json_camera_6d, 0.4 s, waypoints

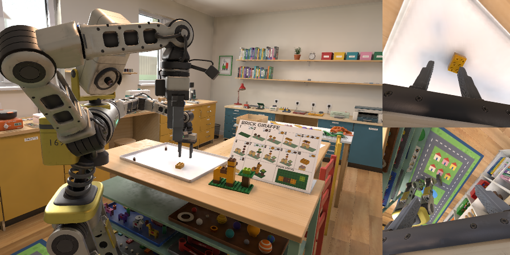R -40 3 602, -4 98 21, 18 21 -96, 110. L -32 148 1368, -4 98 19, -97 -8 21, 48. Base. Camera 514, 4 -98 -21
{"right": {"position": [-0.040, 0.003, 0.602], "rotation": [0.983, -0.003, 0.185, 0.181, 0.214, -0.960], "gripper": 0.110}, "left": {"position": [-0.032, 0.148, 1.368], "rotation": [-0.224, 0.181, -0.958, -0.974, -0.081, 0.213], "gripper": 0.048}, "base": [0.000, 0.000, 0.000]}

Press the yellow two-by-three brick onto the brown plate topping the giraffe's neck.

{"right": {"position": [-0.040, 0.003, 0.602], "rotation": [0.983, -0.003, 0.185, 0.181, 0.214, -0.960], "gripper": 0.110}, "left": {"position": [-0.056, 0.169, 1.395], "rotation": [-0.373, 0.182, -0.910, -0.927, -0.118, 0.357], "gripper": 0.048}, "base": [0.000, 0.000, 0.000]}
